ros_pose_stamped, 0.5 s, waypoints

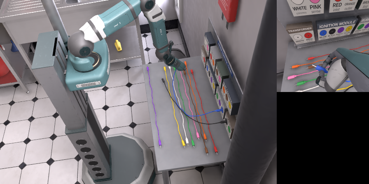R 522 229 119, 0 63 -78, 74 -53 -42, 2, tips 18 34 106, 19 58 108, 7 45 64. Camera 324 -976 1359, -4 64 -76, 99 -9 -13
pose: {position: {x: 0.5222, y: 0.2286, z: 0.1188}, orientation: {x: -0.863, y: -0.380, z: -0.136, w: 0.303}}
gripper: {position: 0.0020}
thumb: {thumb_x: 0.0178, thumb_y: 0.0343, thumb_z: 0.1058}
index: {index_x: 0.0188, index_y: 0.0576, index_z: 0.1078}
middle: {middle_x: 0.0067, middle_y: 0.0451, middle_z: 0.0638}

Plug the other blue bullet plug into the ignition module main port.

pose: {position: {x: 0.5948, y: 0.2017, z: 0.1471}, orientation: {x: -0.914, y: -0.113, z: -0.162, w: 0.355}}
gripper: {position: 0.0000}
thumb: {thumb_x: 0.0188, thumb_y: 0.0409, thumb_z: 0.1028}
index: {index_x: 0.0195, index_y: 0.0509, index_z: 0.1046}
middle: {middle_x: 0.0067, middle_y: 0.0451, middle_z: 0.0628}
